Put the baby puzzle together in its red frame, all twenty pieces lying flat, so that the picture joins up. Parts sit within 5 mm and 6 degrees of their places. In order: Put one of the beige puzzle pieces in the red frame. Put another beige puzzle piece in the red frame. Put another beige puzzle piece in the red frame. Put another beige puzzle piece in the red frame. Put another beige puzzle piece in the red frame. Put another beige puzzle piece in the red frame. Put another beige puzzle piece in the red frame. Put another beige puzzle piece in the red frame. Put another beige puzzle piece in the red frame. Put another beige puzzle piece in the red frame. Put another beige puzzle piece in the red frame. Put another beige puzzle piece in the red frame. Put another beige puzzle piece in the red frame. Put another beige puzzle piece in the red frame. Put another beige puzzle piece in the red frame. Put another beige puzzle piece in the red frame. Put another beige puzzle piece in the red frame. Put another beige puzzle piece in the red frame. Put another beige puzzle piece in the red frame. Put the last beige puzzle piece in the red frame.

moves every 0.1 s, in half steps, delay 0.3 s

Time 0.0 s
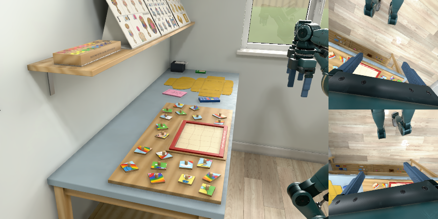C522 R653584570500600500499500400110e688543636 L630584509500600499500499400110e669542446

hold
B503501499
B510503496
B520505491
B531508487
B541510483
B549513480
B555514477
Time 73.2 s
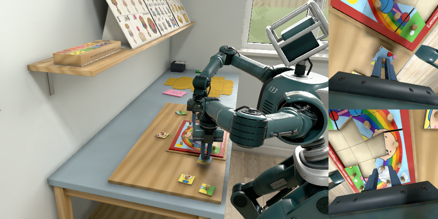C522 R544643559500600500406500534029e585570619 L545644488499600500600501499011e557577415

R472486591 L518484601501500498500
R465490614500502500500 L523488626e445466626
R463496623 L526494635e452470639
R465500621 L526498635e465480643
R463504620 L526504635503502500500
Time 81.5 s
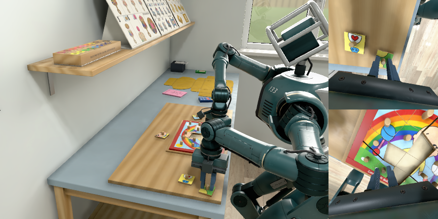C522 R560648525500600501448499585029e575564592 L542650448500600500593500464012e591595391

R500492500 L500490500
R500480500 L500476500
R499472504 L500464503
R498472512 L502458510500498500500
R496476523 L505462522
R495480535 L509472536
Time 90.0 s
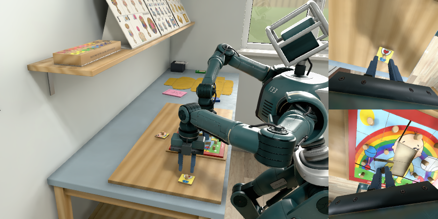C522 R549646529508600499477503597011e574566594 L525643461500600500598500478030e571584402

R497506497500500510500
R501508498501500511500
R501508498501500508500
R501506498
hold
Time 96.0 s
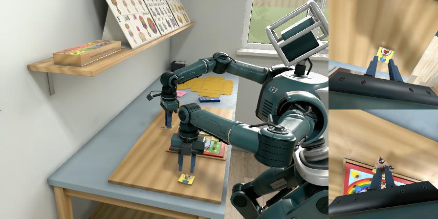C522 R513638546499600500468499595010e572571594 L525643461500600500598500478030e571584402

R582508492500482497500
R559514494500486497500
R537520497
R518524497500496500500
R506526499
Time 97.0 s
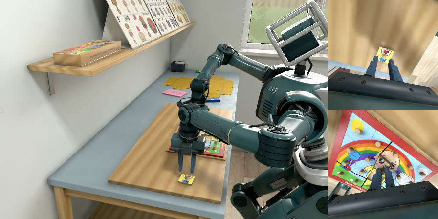C522 R540645543500600500449500586010e577567604 L525643461500600500598500478030e571584402

R500500500492498501500 L503512500
R502500501485498503500 L504526501500502500500
R502506501487500503500 L504532501
R500510500 L503530500
R499510504 L501524498
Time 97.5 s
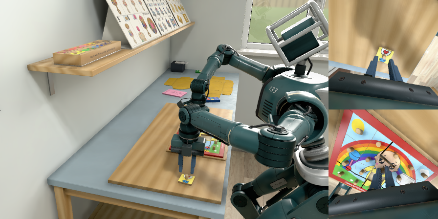C522 R540645543499600495448504586010e578568607 L525646461500600500597500478030e571584402

R496506507 L500512500
R496506507506500499500
R497506503510500498500
R499508502511498499500
R499510502508498499500
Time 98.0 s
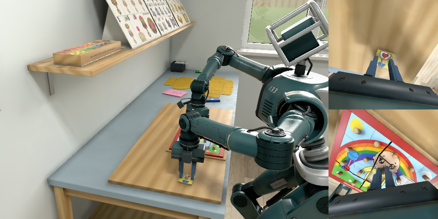C522 R540647544499600493449505586010e578569609 L526650461500600500597500477030e570586402

R499508502506500499500
hold
hold
R500500503500500500519 L499500502500500500470
hold
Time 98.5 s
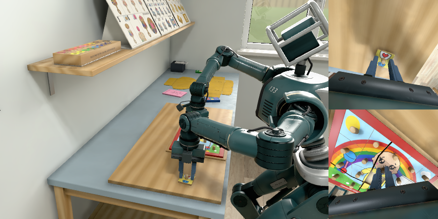C522 R540648544500600500448500586010e577569605 L526650461500600500597500477030e570586402

hold
hold
hold
hold
L501498498
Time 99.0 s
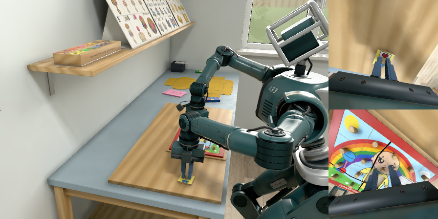C522 R540648544500600500448500586029e577569605 L525650461500600500597500477011e570585402

R500488500 L503486500
R500474500 L502470501500498500500
R503468505 L502458507500496500500
R508468512e515476510 L504456514500492500500
R517458527 L510466526500484500500
R525442542 L515476541500474500500
R544434573 L525484570501456498500e465470533
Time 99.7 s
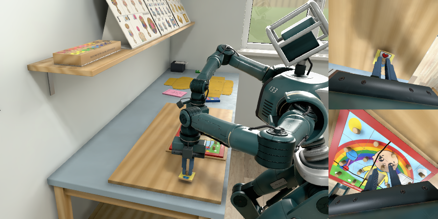C522 R540643545500600500448500586029e579566607 L526644462500600500598500479011e570584402

R560438597 L535488596501440498500e449462552
R570442613 L540490611500430500500e440458570
R572446614 L542492615500428500500e439460580
R573452612 L541494614501428498500e443460588
R572458611503500500500 L542496613503428500500e449462596
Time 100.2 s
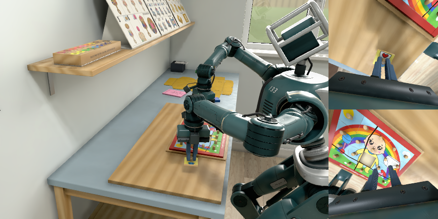C522 R551628562499600499448500586029e596558626 L532639479500600500599500516011e560576413

R565466603 L540500611503428500500
R555472590 L540504611503428500500
R539482566 L539508613501428498500
R525490542 L540508611501430498500
R512494520 L538510602501434498500e489478610
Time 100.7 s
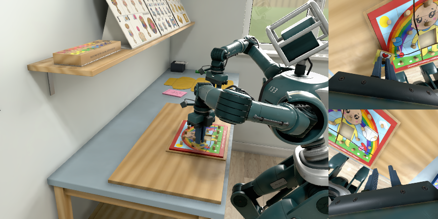C522 R569617590499600499448500586029e625564645 L543638509500600500568500573011e547567439

L532512586502442501500
L521516562502458501500
L514522540501474498500
L505524519501488498500
L502524507
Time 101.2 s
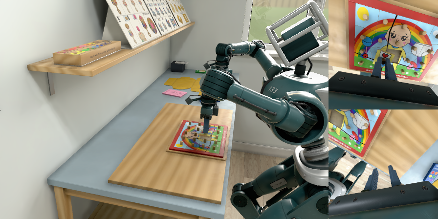C522 R574615598500600500448500586029e631567647 L552640535500600500518501598011e544562466

L500516500
L501510498
L498504499
hold
hold
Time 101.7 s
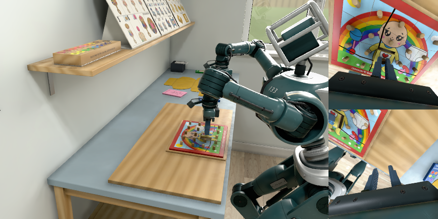C522 R574615598500600500448500586029e631567647 L553646539500600500510500600011e543565469

hold
L499500502489498494500
L497500503482498490500
L499504504486500491500
L500508503
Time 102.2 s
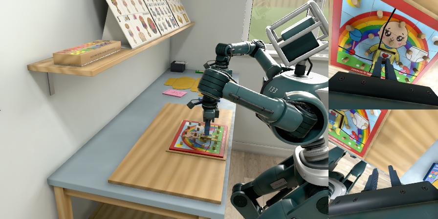C522 R574615598500600500448500586029e631567647 L553646539502600498509502600011e543565470

R500500500 L497508503
L495504506
L496506505505500504500
L500508503511500506500
L499510502514500509500
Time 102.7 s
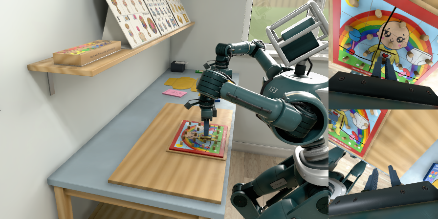C522 R574615598500600500448500586029e631567647 L553647540505599492509508599011e542567474

L499510502511500506500
L499508502506500505500
L499504502
hold
hold
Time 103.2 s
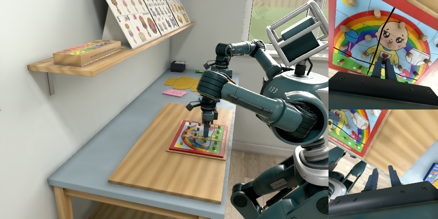C522 R574615598500600500448500586029e631567647 L553649540500600500509500600011e542567471

L499504502500500500519
hold
hold
hold
hold
hold
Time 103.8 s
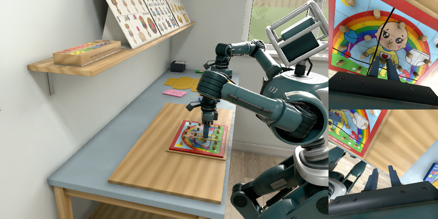C522 R574615598500600500448500586029e631567647 L552650540500600500509501600029e542567471

L500492500
L500480500
L500470497
L499470492
L498460480
L498440467
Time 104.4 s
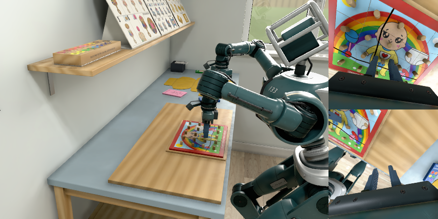C522 R574615598500600500448500586029e631567647 L552647540500600500509500600030e543565470

L495424444
L493424411
L490430390e534476377
L490436383e541486375
L491446391e543500385
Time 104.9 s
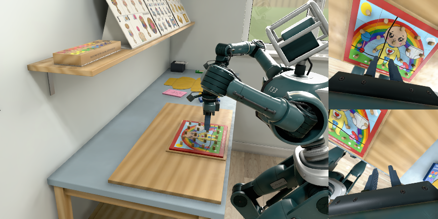C522 R574615598500600500448500586029e631567647 L552632531499600500509500600030e546558455

L492456400e543510398
L494468420
L495478446
L497488469
hold
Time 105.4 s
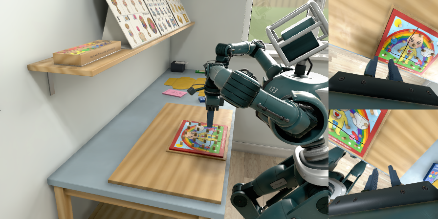C522 R574615598500600500448500586029e631567647 L550619505500600500509500600030e555558430

hold
hold
hold
hold
hold
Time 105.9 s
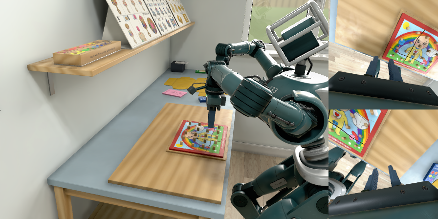C522 R574615598500600500448500586029e631566647 L549616497500600500509500600030e559560423

hold
hold
hold
hold
hold
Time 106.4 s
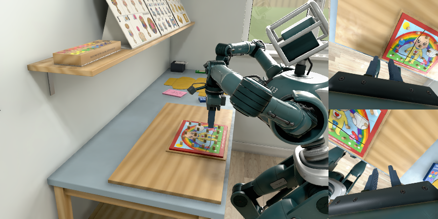C522 R574615598500600500448500586029e631566647 L549616497500600500509500600030e559560423

hold
hold
hold
hold
hold
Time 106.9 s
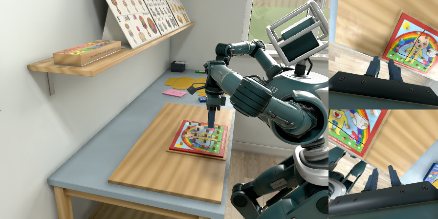C522 R574615598500600500448500586029e631566647 L549616497500600500509500600030e559560423

done
